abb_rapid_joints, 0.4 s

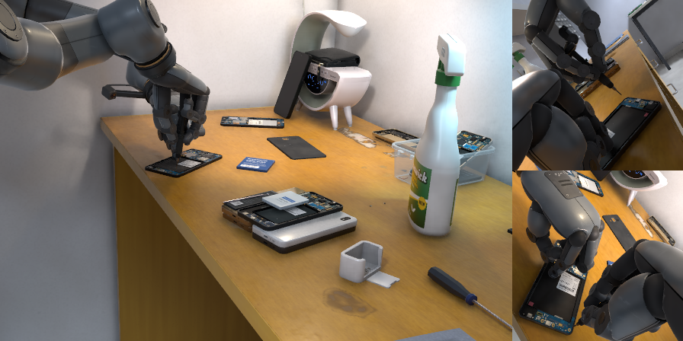R joints 11 38 -47 109 8 -59 44, 510 -115 72, 0 -1 -100, 96 27 0, 0, tips 21 40 122, 24 52 123, 6 57 125, -14 43 56. L joints 37 11 -35 50 101 -60 -92, 548 -54 16, 0 -47 -88, 1 88 -47, 0, tips 23 -44 81, 23 -38 119, 6 -44 75, -13 -40 67. Torso joints 721. Base. Camera 20 -1060 377, 54 78 -32, 83 -56 4
T_ROB_R: MoveAbsJ [10.8,37.6,-47.0,109.0,8.0,-58.6,43.7], vmax, fine, tool0;
T_ROB_R: g_MoveTo 0.0;
T_ROB_R: Set_thumb [20.7,40.4,122.0];
T_ROB_R: Set_index [24.0,52.2,123.2];
T_ROB_R: Set_middle [5.6,56.5,124.7];
T_ROB_R: Set_ring [-13.6,43.1,56.3];
T_ROB_L: MoveAbsJ [37.1,11.2,-34.9,49.7,100.6,-59.7,-92.4], vmax, fine, tool0;
T_ROB_L: g_MoveTo 0.0;
T_ROB_L: Set_thumb [23.4,-43.7,80.6];
T_ROB_L: Set_index [22.8,-38.1,119.2];
T_ROB_L: Set_middle [5.6,-43.7,75.0];
T_ROB_L: Set_ring [-13.1,-40.5,66.6];
Set_torso [721.4];
Set_base [0.0,0.0,0.0];

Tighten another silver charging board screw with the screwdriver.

T_ROB_R: MoveAbsJ [30.9,54.7,-59.8,107.4,61.9,-40.3,-12.1], vmax, fine, tool0;
T_ROB_R: Set_thumb [20.7,61.4,112.0];
T_ROB_R: Set_index [23.0,42.2,119.2];
T_ROB_R: Set_middle [5.6,40.5,115.7];
T_ROB_R: Set_ring [-13.5,43.2,56.3];
T_ROB_L: MoveAbsJ [37.5,10.5,-34.7,47.6,100.7,-59.9,-93.8], vmax, fine, tool0;
T_ROB_L: Set_thumb [23.5,-43.9,79.9];
T_ROB_L: Set_index [22.9,-34.6,116.9];
T_ROB_L: Set_middle [5.6,-43.6,75.6];
T_ROB_L: Set_ring [-13.1,-40.5,66.5];
